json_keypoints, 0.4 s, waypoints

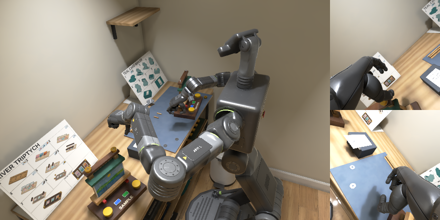R 372 -122 985, -1 -1 -100, 91 41 -1, 20, tips 16 22 106, 17 70 108, 6 44 75, -10 40 66, -22 40 59. L 457 286 1176, 26 -5 -96, -94 20 -26, 55, tips 15 -12 124, 24 -82 125, 7 -82 125, -10 -40 66, -22 -39 60. Base. Camera -129 891 1860, 40 -70 -59, -89 -45 -7
{"right": {"points": [373.0, -120.3, 1105.2, 354.1, -129.8, 985.4, 390.5, -113.7, 985.0], "thumb": [16.5, 22.0, 106.3], "index": [16.9, 69.9, 107.6], "middle": [5.9, 43.8, 74.5], "ring": [-9.9, 39.8, 65.6], "little": [-21.8, 39.5, 59.4]}, "left": {"points": [426.1, 292.2, 1291.7, 421.8, 293.4, 1166.1, 492.5, 278.6, 1185.8], "thumb": [15.0, -12.0, 124.3], "index": [23.5, -81.7, 125.2], "middle": [6.8, -82.1, 124.8], "ring": [-10.1, -40.0, 66.1], "little": [-21.7, -38.9, 59.6]}, "base": [0.0, 0.0, 0.000]}

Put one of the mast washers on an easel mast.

{"right": {"points": [346.1, -50.7, 995.6, 329.3, -60.9, 875.6, 362.9, -41.8, 875.5], "thumb": [17.0, 23.4, 105.7], "index": [17.1, 70.6, 107.3], "middle": [5.9, 43.8, 73.6], "ring": [-9.9, 40.0, 66.4], "little": [-21.7, 39.5, 59.5]}, "left": {"points": [425.8, 292.9, 1291.6, 421.4, 294.0, 1165.9, 492.4, 279.2, 1185.8], "thumb": [14.8, -12.2, 124.3], "index": [23.5, -81.9, 125.2], "middle": [6.7, -82.8, 124.8], "little": [-21.4, -38.9, 59.7]}}
